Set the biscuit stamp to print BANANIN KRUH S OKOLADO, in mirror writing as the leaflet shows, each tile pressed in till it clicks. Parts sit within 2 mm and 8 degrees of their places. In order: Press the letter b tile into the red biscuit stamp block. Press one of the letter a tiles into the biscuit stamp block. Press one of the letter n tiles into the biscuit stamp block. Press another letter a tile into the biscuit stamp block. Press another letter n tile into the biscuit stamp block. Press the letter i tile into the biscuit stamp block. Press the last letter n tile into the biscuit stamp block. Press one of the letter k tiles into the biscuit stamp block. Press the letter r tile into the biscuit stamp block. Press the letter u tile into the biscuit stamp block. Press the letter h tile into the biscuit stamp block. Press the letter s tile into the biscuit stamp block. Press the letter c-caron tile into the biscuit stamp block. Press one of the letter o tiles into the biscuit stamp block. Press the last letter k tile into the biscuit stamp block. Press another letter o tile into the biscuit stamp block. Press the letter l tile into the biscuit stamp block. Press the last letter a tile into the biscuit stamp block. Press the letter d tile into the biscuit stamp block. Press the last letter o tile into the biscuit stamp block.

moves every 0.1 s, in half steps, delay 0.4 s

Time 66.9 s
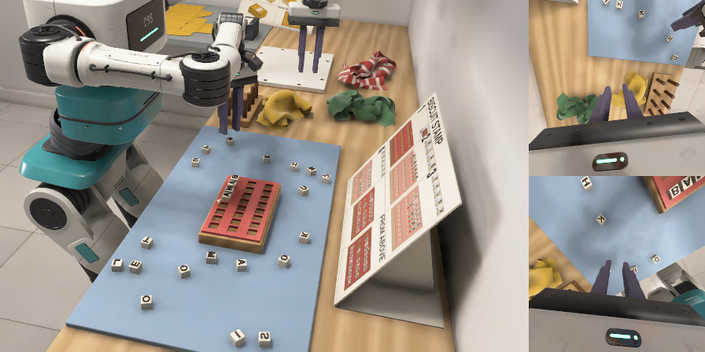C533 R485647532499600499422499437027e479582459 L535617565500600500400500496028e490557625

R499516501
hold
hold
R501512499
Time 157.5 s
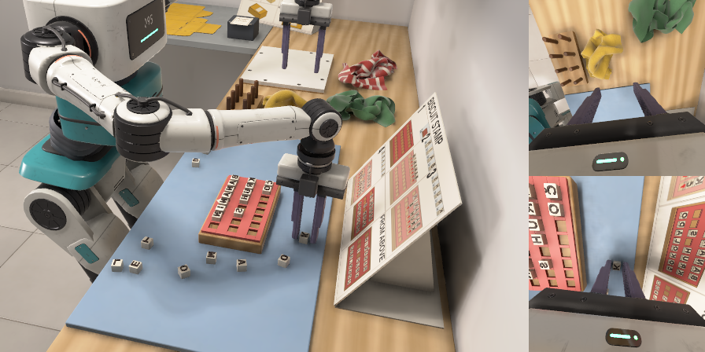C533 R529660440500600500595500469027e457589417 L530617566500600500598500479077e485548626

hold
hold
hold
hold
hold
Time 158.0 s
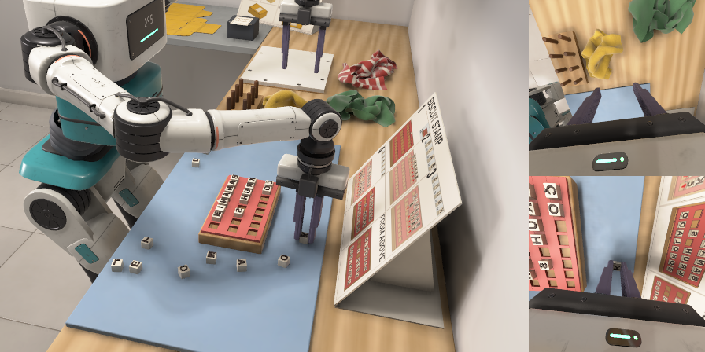C533 R529660440500600500595500469017e457589417 L530617566500600500598500479077e485548626

R500480500
R500460500500502500500
R499448501500508500500
R495446506500516500500
R491452510500532500500
R488464513499550501500
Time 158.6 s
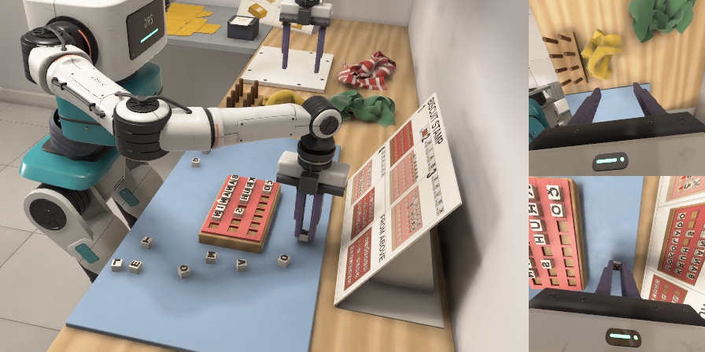C533 R529655440500600500595500468017e457587417 L530617566500600500598500479077e485548626

R486480519499564501500
R483494522500574500500
R480500522500578500500
R480502522501580501500
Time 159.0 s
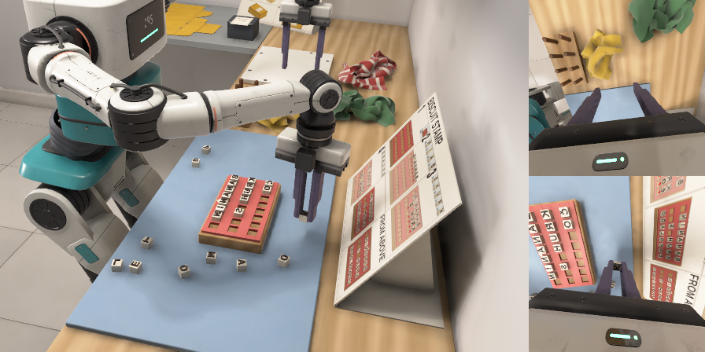C533 R527645442500600500584500446017e456583416 L530617566500600500598500479077e485548626

R482502524501580501500
R482500524500580500500e494496495
R480500522500580500500
R480500522500578500500
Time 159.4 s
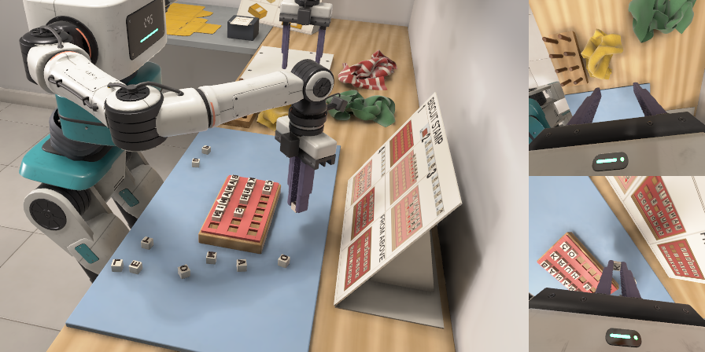C533 R523644447500600500539500408017e455583415 L530617566500600500598500479077e485548626

R481502521500578500500
R483500522500580500500
R482500524500580500500
R480500522500580500500
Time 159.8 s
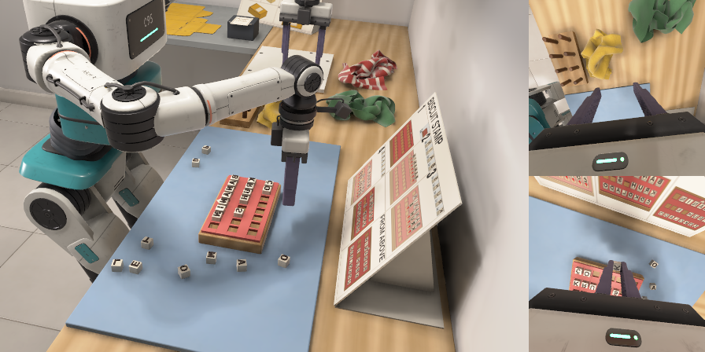C533 R518644452500600500479500402017e454583414 L530617566500600500598500479077e485548626

R480500522500580500500
R480500522501580501500
R482500524501580501500e499498499
R483500522500578500500e500496500
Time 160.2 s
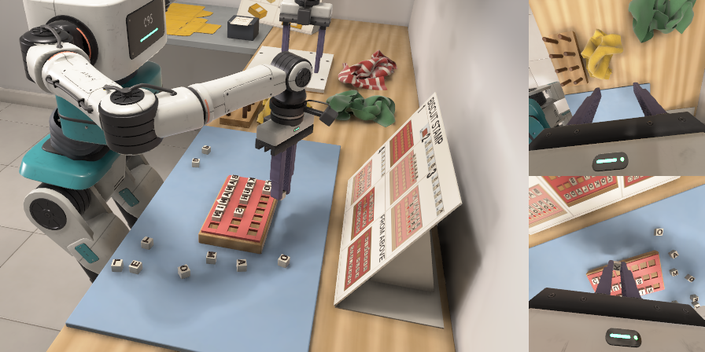C533 R514645457500600500426500432017e453584414 L530617566500600500598500479077e485548626

R484500521500568500500e501498501
R485500516500556500500e503500503
R491500510500540500500e503502503
R495502506501524501500e503502503
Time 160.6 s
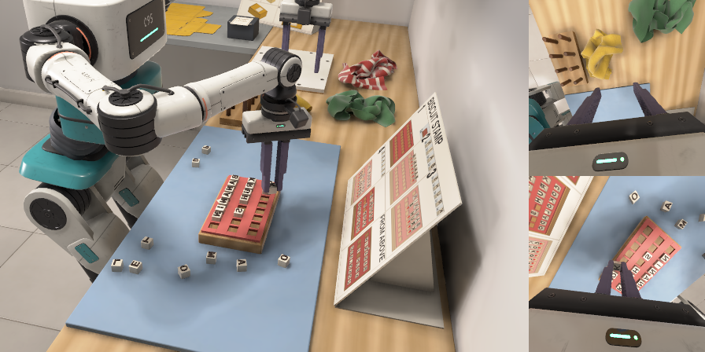C533 R510644462500600500401500487017e453583413 L530617566500600500598500479077e485547626

R497510503501510501500e500502500
R500520500
R500518500
R500512500
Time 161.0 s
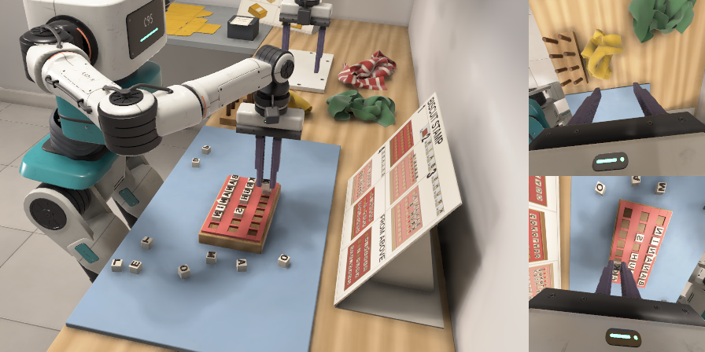C533 R508645465500600500402500519017e453584414 L530617566500600500598500479077e485548626

R500508500499502499500
hold
R500500500500500500500
hold
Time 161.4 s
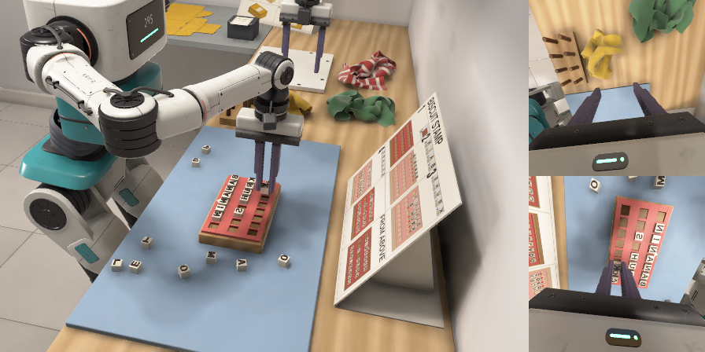C533 R508648465500600500402500520017e453585413 L530617566500600500598500479077e485548626

R500500500
R500508500
R499516499
R500516500
R500512500
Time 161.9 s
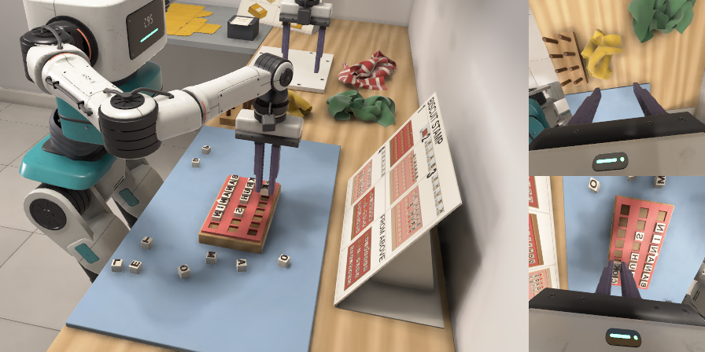C533 R508649465500600500402500521017e453585413 L530617566500600500598500479077e485548626

R500510500
R500508500
hold
R500502500
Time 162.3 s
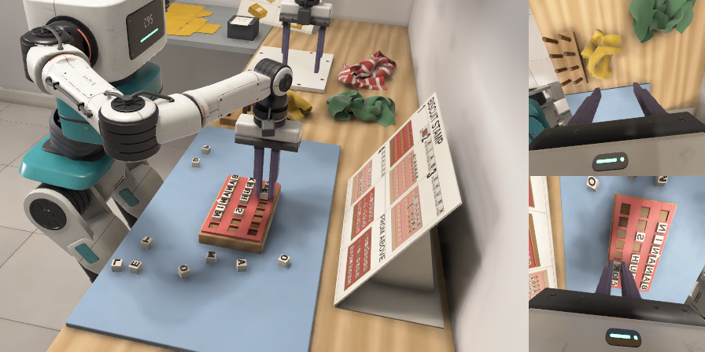C533 R508652465500600500402500521017e453586413 L530617566500600500598500479077e485548626

hold
hold
R500508500
R500518500
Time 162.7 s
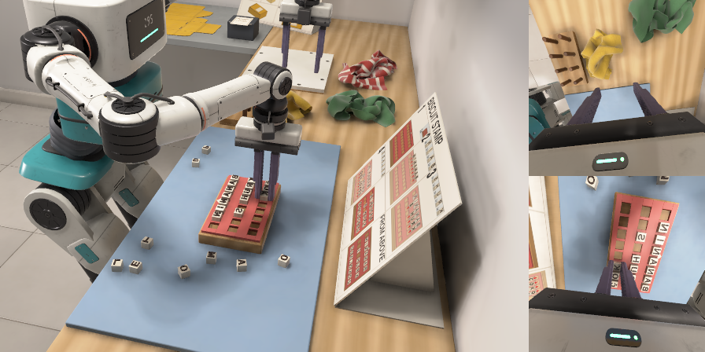C533 R508653465500600500402500521017e453587413 L530617566500600500598500479077e485548626

R500524500
R500528500
R500528500
R499526499
R499516499
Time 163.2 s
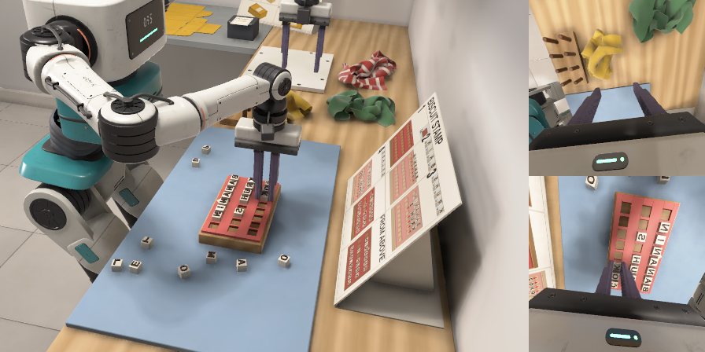C533 R508653465501600500402501521017e453587413 L530616566500600500598500479077e485548626

R499504499500502503510
R500502500
R500502500500500500500
hold
hold
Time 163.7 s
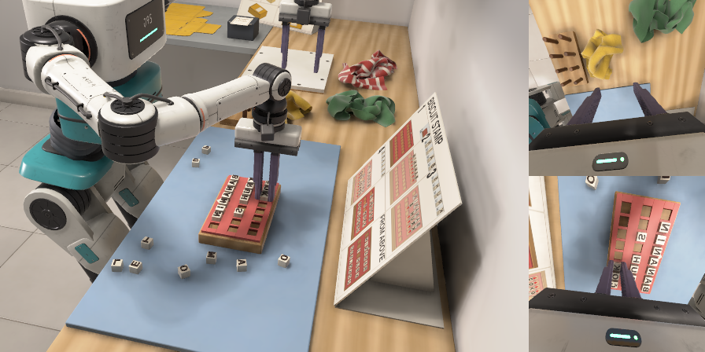C533 R508653465500600500402500521017e453587413 L530617566500600500598500479077e485548626

R500500500
hold
hold
hold
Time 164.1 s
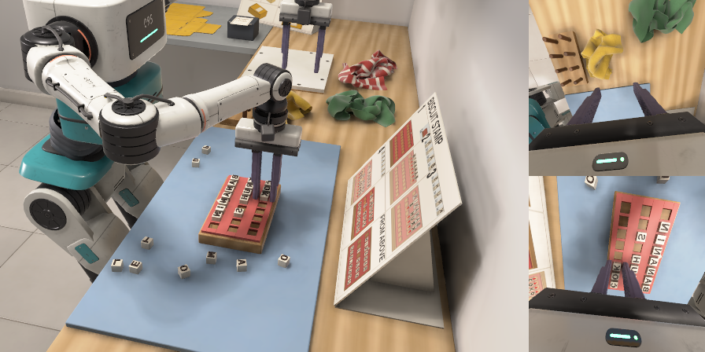C533 R508654465500600500402500521027e453588413 L530617566500600500598500479077e485548626

R500480500
R501462499
R502466491500502500500
R504480477500504500500
R509492457500508500500
R513498437500512500500
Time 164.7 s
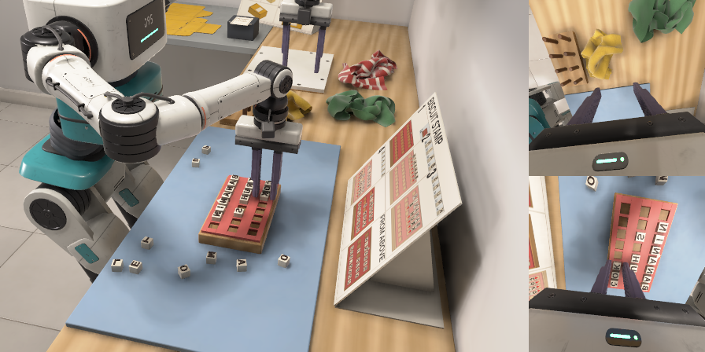C533 R508649465500600500402500521027e453586413 L530617566500600500598500479077e485548626

R519500418500514500500
R520500405500516500500
R521502401500518500500
R521502401500518500500
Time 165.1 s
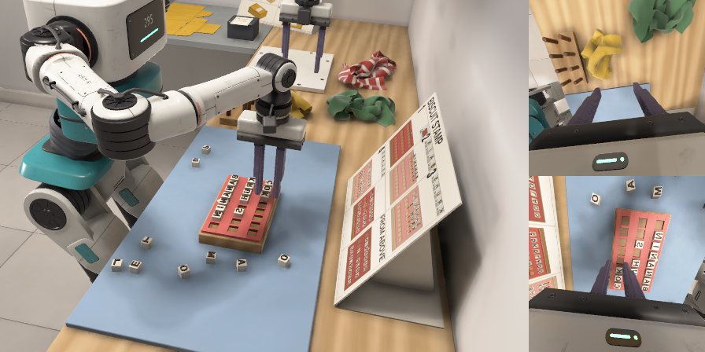C533 R510647456500600500404500527027e450585411 L530617566500600500598500479077e485548626

R519500412499516499500
R517500430499514499500
R511512451499508499500
R507524471497504500500
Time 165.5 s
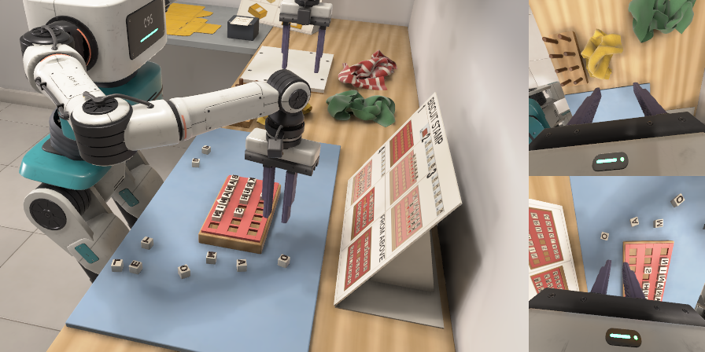C533 R514647434500600501408499539027e445585407 L530617566500600500598500479077e485548626

R503528487
R501524499
R500516500
hold
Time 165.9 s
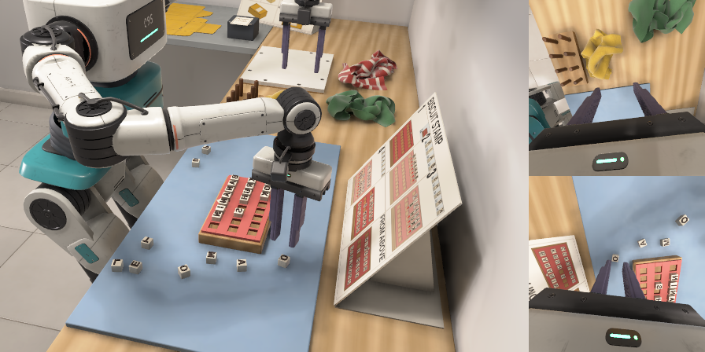C533 R517650422500600500411500546027e444585406 L530617566500600500598500479077e485548626

hold
hold
R500512500
R500524500501498499500
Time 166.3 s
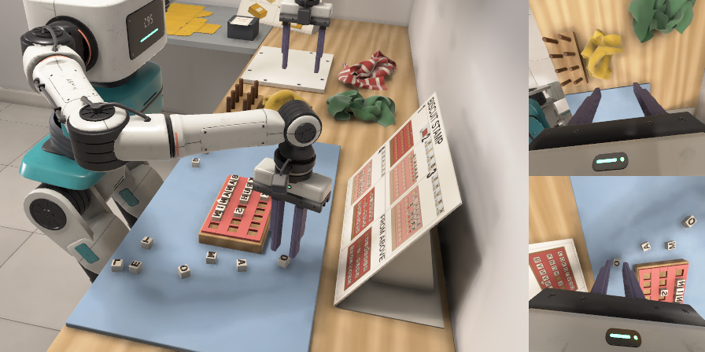C533 R517653422500600500411500546027e444587407 L530617566500600500598500479077e485548626

R500528500
R500524500
R501516501
R501510501
hold
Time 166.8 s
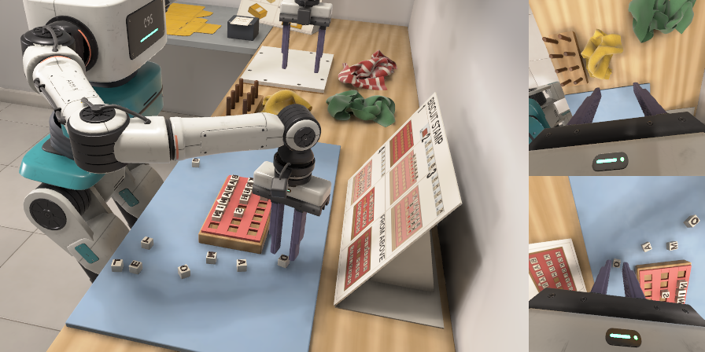C533 R517656422500600500411500545027e444588406 L530617566500600500598500479077e485548626

hold
R500500500500500500473
hold
hold
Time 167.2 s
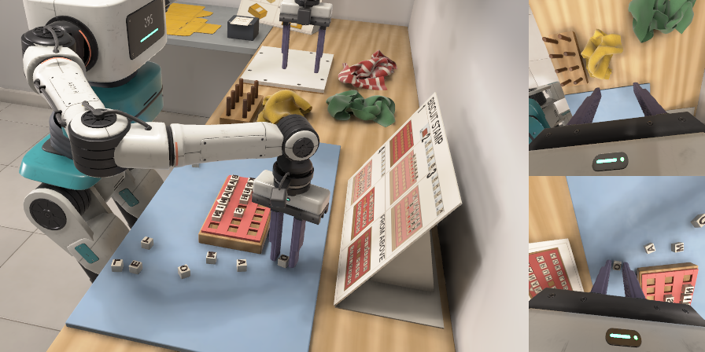C533 R517660422500600500411500545027e444589407 L530617566500600500598500479077e485548626

hold
hold
hold
hold
hold
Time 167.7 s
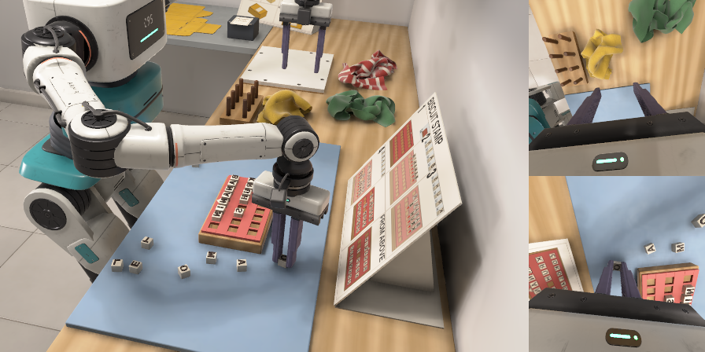C533 R517660422500600500411500545017e444589407 L530617566500600500598500479077e485548626

R500480500e501482499
R499460501e500476497
R496448507500498500500
R494446519500496500500
R489452536499492501500
R485464553499490501500
R480480571501486501500
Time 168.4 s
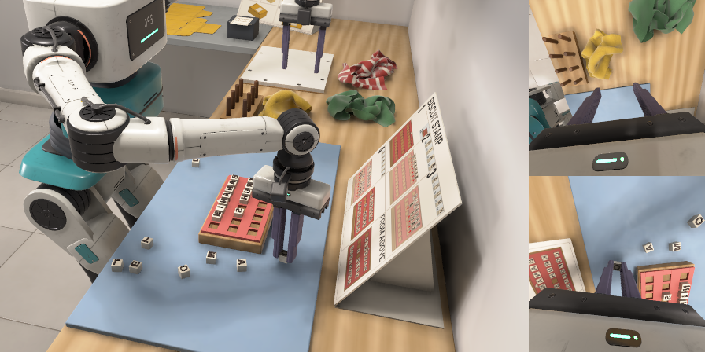C533 R517654422500600500411500545017e443586406 L530617566500600500598500479077e485548626

R477494584501484501500
R474500587501484501500
R474500584501484501500
R477500574501484501500
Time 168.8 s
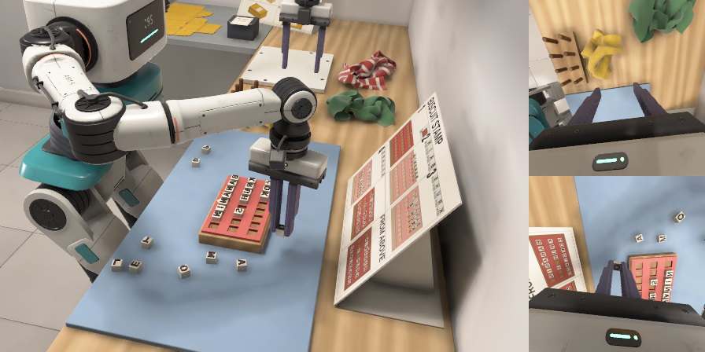C533 R514644432501600499408501539017e444583406 L530617566500600500598500479077e485548626

R484502560500488500500
R488502543500492500500
R492502525501494501500
R496510510
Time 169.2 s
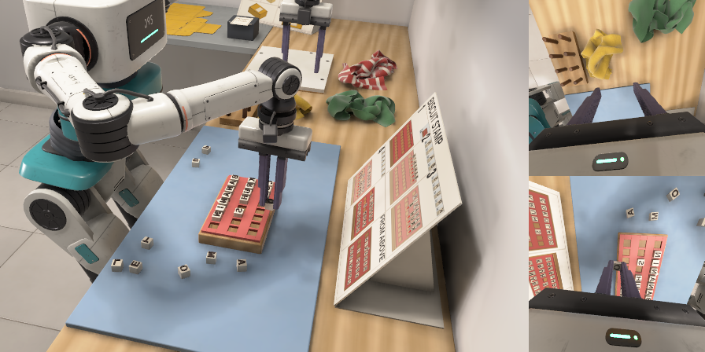C533 R509644451500600500404500527017e448583409 L530617566500600500598500479077e485548626

R500520503
R501520501
R500512500
R500506500
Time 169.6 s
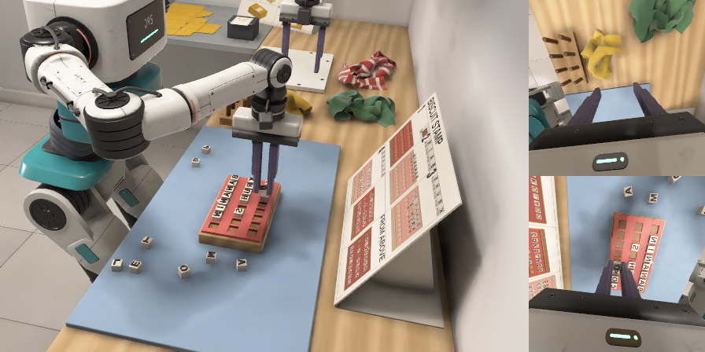C533 R506645459500600500402500521017e450584410 L530617566500600500598500479077e485548626

hold
hold
hold
R501508499
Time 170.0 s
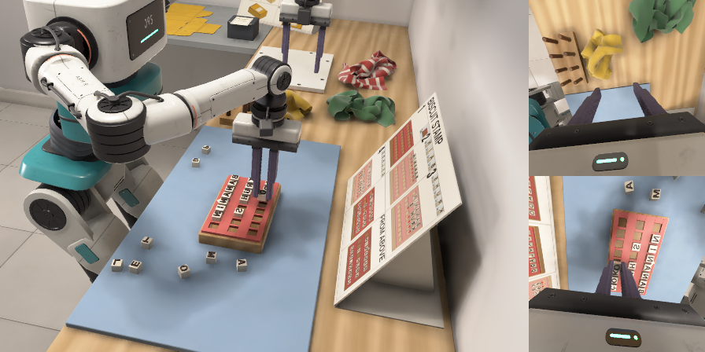C533 R506648459500600500402500521017e449585410 L530617566500600500598500479077e485548626

R501516499
R500516500
R500512500
R500510500
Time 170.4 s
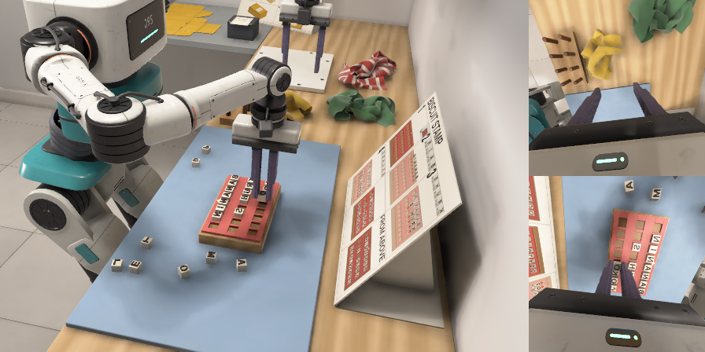C533 R506649459500600500402500521017e449586410 L530617566500600500598500479077e485548626

R500508500
R500506500
hold
hold
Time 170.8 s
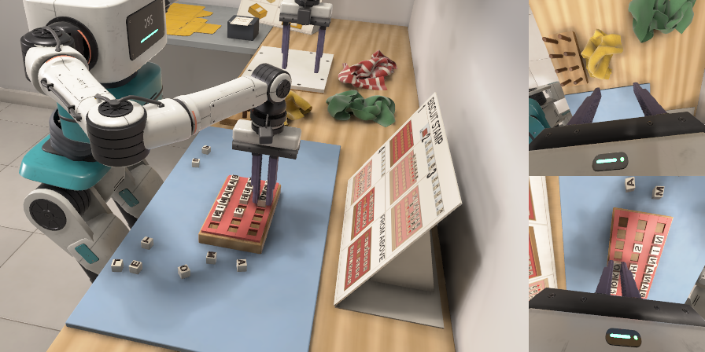C533 R506652459500600500402500521017e449587410 L530617566500600500598500479077e485548626

hold
R500508500
R500516500
R500522500
R500528500
R501528499
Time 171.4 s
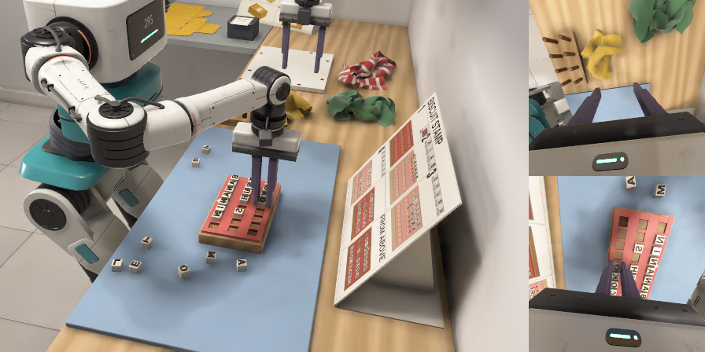C533 R506653459500600500402500521017e449588410 L530617566500600500598500479077e485548626

R501526499
R500516500
R500504500500498500510
R500502500
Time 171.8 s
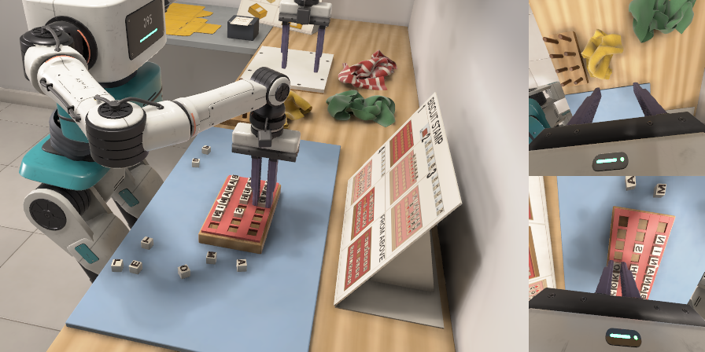C533 R506653459500600500402500521017e449588410 L530616566500600500598500479077e485548626

hold
hold
hold
hold
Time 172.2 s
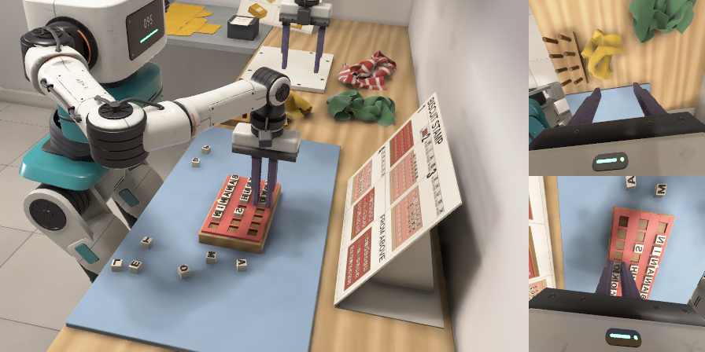C533 R506653459500600500402500521017e449588410 L530617566500600500598500479077e485548626

R500480500
R499462499
R491466495500494500500
R481480486500486500500
